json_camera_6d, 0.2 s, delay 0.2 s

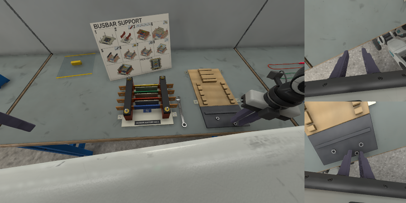R 375 86 463, 0 53 85, 92 34 -21, 21. L -420 76 340, 0 53 85, 97 22 -13, 41. Base. Camera 469, 0 -53 -85
{"right": {"position": [0.375, 0.086, 0.463], "rotation": [0.402, -0.776, 0.486, 0.915, 0.342, -0.212], "gripper": 0.021}, "left": {"position": [-0.420, 0.076, 0.340], "rotation": [0.255, -0.819, 0.513, 0.967, 0.217, -0.133], "gripper": 0.041}, "base": [0.000, 0.000, 0.000]}

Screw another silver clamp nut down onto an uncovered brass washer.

{"right": {"position": [0.380, 0.089, 0.465], "rotation": [0.369, -0.787, 0.494, 0.929, 0.314, -0.193], "gripper": 0.021}, "left": {"position": [-0.420, 0.076, 0.340], "rotation": [0.255, -0.818, 0.515, 0.967, 0.218, -0.132], "gripper": 0.041}, "base": [0.000, 0.000, 0.000]}
